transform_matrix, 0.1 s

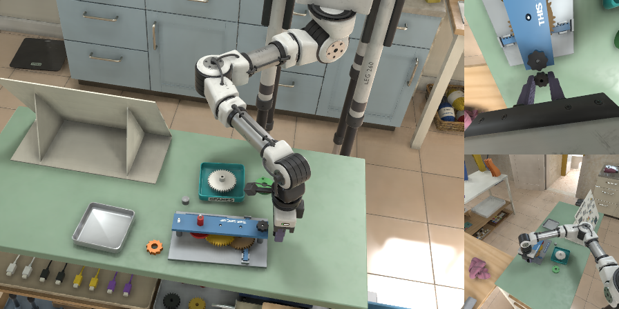R 756 -23 922, 0 -1 -100, -98 -18 0, 26. Base. Camera 1568 -28 2008, -69 -11 -72, -21 98 6
matrix: 0.178 -0.984 -0.004 0.756 -0.984 -0.178 -0.006 -0.023 0.006 0.005 -1.000 0.922; gripper: 0.026
base: 0.000 0.000 0.000

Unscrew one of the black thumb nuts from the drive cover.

matrix: 0.156 -0.988 -0.001 0.756 -0.988 -0.156 -0.008 -0.021 0.008 0.002 -1.000 0.886; gripper: 0.000
